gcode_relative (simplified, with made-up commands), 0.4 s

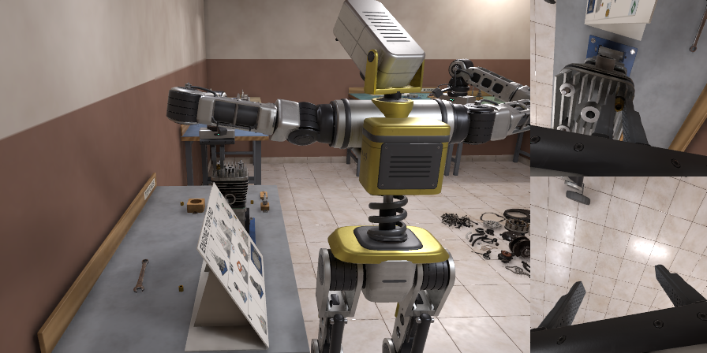R 400 -339 1141, 1 0 -100, 87 50 1, 100. L 297 468 1049, 0 0 -100, -5 100 0, 12. Base. Camera -977 339 1431, 95 -2 -32, -2 -100 0

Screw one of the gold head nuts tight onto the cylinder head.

T2 G91 G1 X0.0 Y0.0 Z-0.3 A0.0 B0.0 C0.8 S27.1
